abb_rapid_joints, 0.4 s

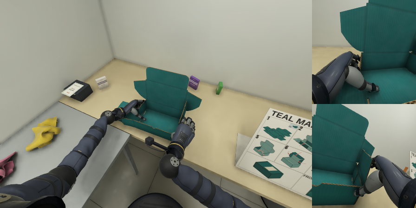R joints 9 16 -61 117 -57 -90 91, 454 -68 102, 64 -2 -77, 66 -50 56, 92, tips 15 -7 124, 21 100 126, 4 101 126, -13 102 121, -28 100 105. L joints 18 21 -19 72 99 -36 -36, 604 122 28, 17 -77 -61, -91 12 -40, 66, tips 30 10 123, 15 -99 126, 6 -43 75, -10 -40 66, -21 -39 60. Torso joints 735. Base. Head 6 49. Camera 124 8 644, 65 7 -75, 10 -99 0
T_ROB_R: MoveAbsJ [8.7,15.8,-61.0,117.0,-57.0,-90.2,91.1], vmax, fine, tool0;
T_ROB_R: g_MoveTo 92.5;
T_ROB_R: Set_thumb [15.4,-7.0,124.1];
T_ROB_R: Set_index [21.3,100.3,125.5];
T_ROB_R: Set_middle [4.0,100.7,125.5];
T_ROB_R: Set_ring [-12.6,102.0,121.4];
T_ROB_R: Set_little [-27.7,100.0,104.6];
T_ROB_L: MoveAbsJ [17.6,21.2,-18.5,71.8,99.1,-36.0,-35.8], vmax, fine, tool0;
T_ROB_L: g_MoveTo 66.0;
T_ROB_L: Set_thumb [29.7,9.9,122.8];
T_ROB_L: Set_index [15.0,-98.9,125.6];
T_ROB_L: Set_middle [6.1,-43.3,74.8];
T_ROB_L: Set_ring [-9.9,-39.7,66.0];
T_ROB_L: Set_little [-21.4,-39.1,59.5];
Set_torso [735.4];
Set_base [0.0,0.0,0.0];
Set_head [6.0,49.0];

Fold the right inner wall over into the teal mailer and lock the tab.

T_ROB_R: MoveAbsJ [11.1,14.6,-54.8,118.6,-40.9,-90.9,82.4], vmax, fine, tool0;
T_ROB_R: g_MoveTo 91.1;
T_ROB_R: Set_thumb [15.8,-5.4,124.9];
T_ROB_R: Set_index [21.0,100.0,126.0];
T_ROB_R: Set_middle [4.0,100.9,125.5];
T_ROB_R: Set_ring [-12.6,102.1,121.4];
T_ROB_R: Set_little [-27.9,100.8,103.9];
T_ROB_L: MoveAbsJ [17.3,19.7,-17.3,69.8,100.4,-36.4,-41.5], vmax, fine, tool0;
T_ROB_L: g_MoveTo 51.3;
T_ROB_L: Set_thumb [-3.2,4.3,120.9];
T_ROB_L: Set_index [16.9,-96.2,126.6];
T_ROB_L: Set_middle [6.1,-43.2,74.9];
T_ROB_L: Set_ring [-9.9,-39.7,65.8];
T_ROB_L: Set_little [-21.3,-39.5,59.2];
Set_torso [734.2];
Set_head [5.9,48.8];
